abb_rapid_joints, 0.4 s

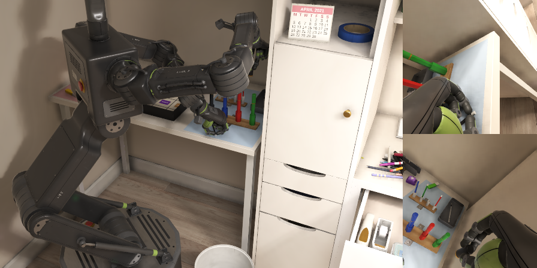R joints 118 54 -101 105 -84 63 -159, 499 -185 295, -1 0 -100, 84 53 -1, 6, tips 15 35 124, 24 56 125, 6 57 124, -10 43 56, -22 42 51. L joints 69 -1 -102 96 29 -87 82, 403 -110 -4, 8 18 -98, -94 35 -1, 0, tips 18 -37 106, 19 -54 106, 6 -43 70, -10 -41 62, -22 -40 56. Torso joints 350. Base. Camera -402 -1419 1006, 41 73 -55, 87 -49 0
T_ROB_R: MoveAbsJ [117.6,54.1,-100.6,105.4,-83.6,62.5,-159.1], vmax, fine, tool0;
T_ROB_R: g_MoveTo 6.4;
T_ROB_R: Set_thumb [14.8,35.2,123.6];
T_ROB_R: Set_index [24.3,56.0,124.8];
T_ROB_R: Set_middle [5.9,57.2,124.5];
T_ROB_R: Set_ring [-10.1,43.2,55.8];
T_ROB_R: Set_little [-21.8,41.6,50.7];
T_ROB_L: MoveAbsJ [69.1,-1.4,-102.2,96.4,28.9,-87.1,81.5], vmax, fine, tool0;
T_ROB_L: g_MoveTo 0.0;
T_ROB_L: Set_thumb [17.7,-36.6,105.5];
T_ROB_L: Set_index [19.2,-53.7,106.4];
T_ROB_L: Set_middle [6.2,-43.2,69.7];
T_ROB_L: Set_ring [-9.9,-40.9,61.8];
T_ROB_L: Set_little [-21.6,-39.7,56.0];
Set_torso [350.3];
Set_base [0.0,0.0,0.0];

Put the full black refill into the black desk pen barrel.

T_ROB_R: MoveAbsJ [117.6,54.1,-100.7,105.5,-83.7,62.4,-159.0], vmax, fine, tool0;
T_ROB_R: g_MoveTo 0.0;
T_ROB_R: Set_thumb [16.2,45.0,120.6];
T_ROB_R: Set_index [22.5,50.4,123.0];
T_ROB_R: Set_middle [6.2,53.9,123.3];
T_ROB_R: Set_ring [-10.2,43.4,55.7];
T_ROB_R: Set_little [-21.1,41.6,51.4];
T_ROB_L: MoveAbsJ [69.8,-1.4,-101.8,97.1,29.8,-87.7,81.4], vmax, fine, tool0;
T_ROB_L: Set_thumb [17.7,-37.0,105.2];
T_ROB_L: Set_index [19.2,-53.0,107.0];
T_ROB_L: Set_middle [6.1,-43.2,69.5];
T_ROB_L: Set_ring [-9.9,-41.1,62.0];
T_ROB_L: Set_little [-21.5,-39.3,56.2];
Set_base [0.1,0.1,0.0];
